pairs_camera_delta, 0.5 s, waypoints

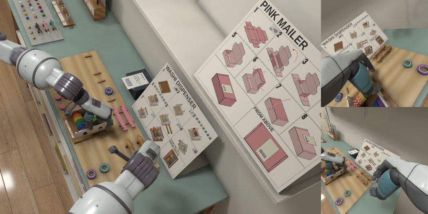R -84 186 1233, -39 39 84, 63 -55 55, 26, tips 21 35 153, 30 81 155, 6 81 155. L -262 85 1514, -15 64 76, -99 -2 -17, 29, tips 21 -24 153, 22 -92 155, 9 -54 92. Base. Camera 1388, 16 -60 -79

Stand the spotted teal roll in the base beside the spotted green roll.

R: position x=+0 y=+0 z=+0 rotation rx=+0.0 ry=+0.0 rz=-0.1 grip=+1 thumb thumb_x=+0 thumb_y=+0 thumb_z=+0 index index_x=+0 index_y=+0 index_z=+0 middle middle_x=+0 middle_y=+0 middle_z=+0 | L: position x=+23 y=+100 z=-54 rotation rx=+26.5 ry=+17.6 rz=+17.8 grip=-1 thumb thumb_x=+0 thumb_y=+0 thumb_z=+0 index index_x=+0 index_y=+0 index_z=+0 middle middle_x=+0 middle_y=+0 middle_z=+0 | base forward=+0 left=+0 turn_left=+0.0
